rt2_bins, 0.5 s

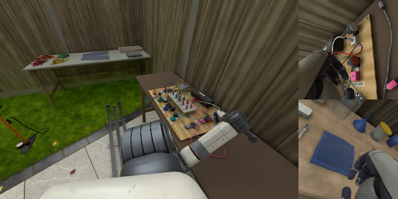R 392 -471 1064, 0 0 -100, 100 0 0, 6, tips 18 32 106, 18 62 108, 7 44 74, -10 40 66, -22 39 59. L 479 512 908, -27 36 -89, -72 -69 -7, 7, tips 17 -31 106, 18 -63 108, 6 -43 74, -10 -40 66, -21 -39 60. Base. Head 85 36. Camera 58 87 1431, 7 80 -59, 100 -9 0

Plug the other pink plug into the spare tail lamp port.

0 128 128 128 128 128 128 237 128 128 128 128 128 128 128 128 128 128 128 128 128 128 128 134 118 97 129 142 113 235 128 128 128 128 128 128 128 128 128 128 128 128 128 128 128 128 128 128 128 128
